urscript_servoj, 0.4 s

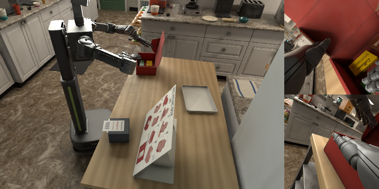R joints 77 38 -108 125 6 -45 97, 435 26 909, 13 39 -91, 81 48 32, 26, tips 47 87 63, 21 122 79, 4 129 86, -14 119 85, -34 102 72. L joints 61 41 -63 114 40 -68 44, 551 81 995, 18 -9 -98, -90 40 -20, 24, tips 47 -87 63, 22 -120 81, 2 -128 87, -15 -121 82, -33 -104 71. Torso joints 732. Base. Camera 133 -1424 1757, 20 75 -63, 97 -24 3
servoj([1.3380, 0.6684, -1.8927, 2.1733, 0.1027, -0.7805, 1.6870]) # right
rq_move(173) # right
set_thumb([0.047, 0.087, 0.063]) # right
set_index([0.021, 0.122, 0.079]) # right
set_middle([0.004, 0.129, 0.086]) # right
set_ring([-0.014, 0.119, 0.085]) # right
set_little([-0.034, 0.102, 0.072]) # right
servoj([1.0676, 0.7221, -1.1045, 1.9951, 0.7008, -1.1794, 0.7754]) # left
rq_move(178) # left
set_thumb([0.047, -0.087, 0.063]) # left
set_index([0.022, -0.120, 0.081]) # left
set_middle([0.002, -0.128, 0.087]) # left
set_ring([-0.015, -0.121, 0.082]) # left
set_little([-0.033, -0.104, 0.071]) # left
set_torso([0.732])
set_base([0.000, 0.000, 0.0000])

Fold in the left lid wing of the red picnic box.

servoj([1.3406, 0.6622, -1.9026, 2.1556, 0.1247, -0.7502, 1.6811]) # right
rq_move(219) # right
set_index([0.026, 0.113, 0.090]) # right
set_middle([0.004, 0.129, 0.085]) # right
set_ring([-0.015, 0.121, 0.084]) # right
set_little([-0.032, 0.104, 0.071]) # right
servoj([1.0724, 0.7192, -1.1060, 1.9907, 0.7064, -1.1700, 0.7582]) # left
rq_move(167) # left
set_index([0.021, -0.122, 0.077]) # left
set_middle([0.018, -0.132, 0.081]) # left
set_base([0.000, 0.000, -0.0002])
